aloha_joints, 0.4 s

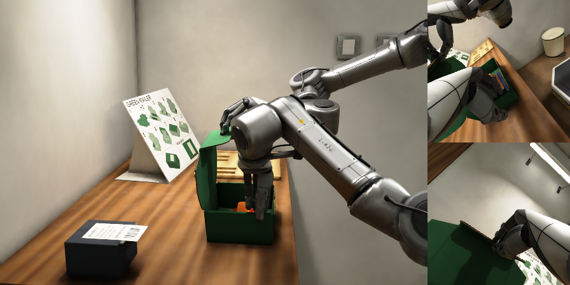R joints 62 31 -91 111 -27 -96 105, 646 3 234, 79 1 -62, 62 0 79, 0, tips 17 42 134, 23 57 135, 6 58 134, -11 57 131. L joints 29 31 -22 111 71 -91 -39, 559 142 91, 1 -1 -100, -2 100 -1, 38, tips 14 -24 134, 25 -78 135, 6 -78 135, -11 -79 131. Torso joints 779. Base. Camera 538 1118 463, 12 -97 -22, -99 -13 -1
[0.504, 0.536, -0.378, 1.937, 1.241, -1.588, -0.672, 0.36, 0.014, -0.024, 0.134, 0.025, -0.078, 0.135, 0.006, -0.078, 0.135, -0.011, -0.079, 0.131, 1.089, 0.546, -1.581, 1.936, -0.472, -1.672, 1.830, 0.00, 0.017, 0.042, 0.134, 0.023, 0.057, 0.135, 0.006, 0.058, 0.134, -0.011, 0.057, 0.131, 0.779, 0.000, 0.000, 0.000]

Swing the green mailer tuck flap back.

[0.505, 0.534, -0.391, 1.919, 1.230, -1.591, -0.673, 0.42, 0.014, -0.024, 0.134, 0.025, -0.078, 0.135, 0.006, -0.089, 0.139, -0.011, -0.079, 0.131, 1.040, 0.480, -1.709, 1.682, -0.797, -1.697, 2.013, 0.00, 0.019, 0.066, 0.124, 0.022, 0.044, 0.129, 0.006, 0.051, 0.131, -0.011, 0.055, 0.130, 0.778, 0.000, 0.000, 0.000]
